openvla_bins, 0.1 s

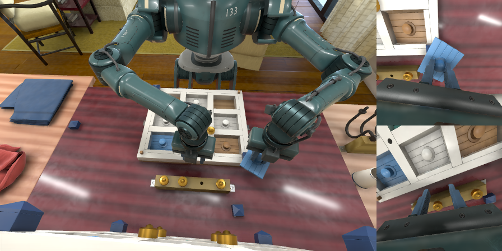R 17 104 539, 2 53 85, 98 17 -13, 45. L 216 99 515, 2 55 84, 95 26 -19, 22. Base. Camera 599, -2 -54 -84

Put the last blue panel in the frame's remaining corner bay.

121 140 122 128 128 128 103 123 111 138 127 138 143 0 128 128 128
